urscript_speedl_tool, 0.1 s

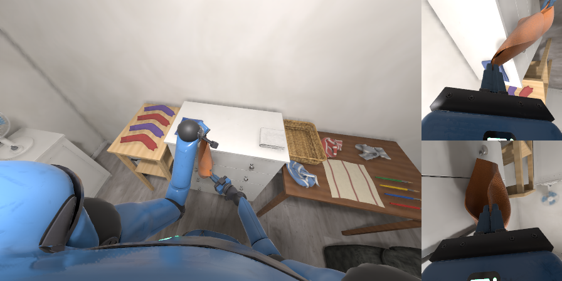R 9 838 376, -65 29 71, -74 0 -68, 7. L -39 524 449, 15 79 59, -68 52 -52, 2. Base. Head 11 52. Camera 1117, 0 78 62, 100 0 0

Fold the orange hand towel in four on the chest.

speedl(in_tool([0.004, 0.008, -0.013, 0.03, 0.11, 0.00]), a=5) # right
rq_move(255) # right
speedl(in_tool([0.003, 0.013, 0.004, -0.04, -0.04, -0.66]), a=5) # left
rq_move(255) # left
set_base([0.000, 0.000, 0.00])
set_head([0.00, 0.00])
